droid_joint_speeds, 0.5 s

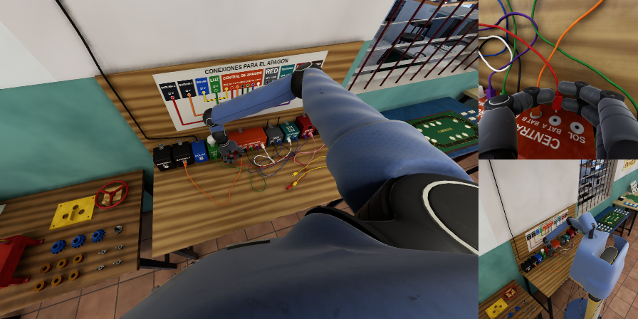R joints 80 27 -112 93 -81 -17 72, 712 -214 35, -1 -30 -95, 4 95 -30, 7, tips 0 -17 158, 15 8 160, -15 16 160. Torso joints 874. Base. Head -20 54. Camera 126 -31 879, 55 -20 -81, -34 -94 0

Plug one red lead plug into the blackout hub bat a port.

[0.03, -0.02, -0.05, -0.03, 0.04, 0.03, 0.00, 1.00, 0.000, 0.000, 0.000, 0.000, 0.000, 0.000, 0.000, 0.000, 0.000, -0.001, 0.000, 0.000, 0.000, 0.00, 0.00]
